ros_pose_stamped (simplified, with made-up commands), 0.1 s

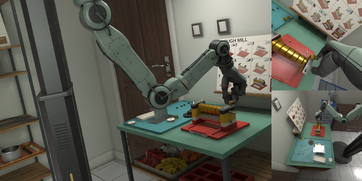R 634 74 916, -24 -10 -97, 90 34 -26, 19, tips 19 30 149, 19 85 151, 8 52 89, -13 49 78. Base. Camera -1 -1158 1300, 16 97 -20, 97 -19 -16
pose: {position: {x: 0.6339, y: 0.0736, z: 0.9163}, orientation: {x: -0.563, y: -0.816, z: 0.108, w: 0.071}}
gripper: {position: 0.0192}
thumb: {thumb_x: 0.0191, thumb_y: 0.0302, thumb_z: 0.1486}
index: {index_x: 0.0195, index_y: 0.0846, index_z: 0.1507}
middle: {middle_x: 0.0083, middle_y: 0.0523, middle_z: 0.0886}
ring: {ring_x: -0.0132, ring_y: 0.0487, ring_z: 0.0783}
base: {forward: 0.0000, left: 0.0000, turn_left: 0.000}

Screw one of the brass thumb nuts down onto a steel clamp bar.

pose: {position: {x: 0.6129, y: 0.0709, z: 0.9161}, orientation: {x: -0.552, y: -0.823, z: 0.110, w: 0.072}}
gripper: {position: 0.0168}
thumb: {thumb_x: 0.0193, thumb_y: 0.0308, thumb_z: 0.1487}
index: {index_x: 0.0195, index_y: 0.0792, index_z: 0.1499}
middle: {middle_x: 0.0083, middle_y: 0.0524, middle_z: 0.0887}
ring: {ring_x: -0.0132, ring_y: 0.0487, ring_z: 0.0780}
base: {forward: 0.0001, left: 0.0000, turn_left: 0.000}
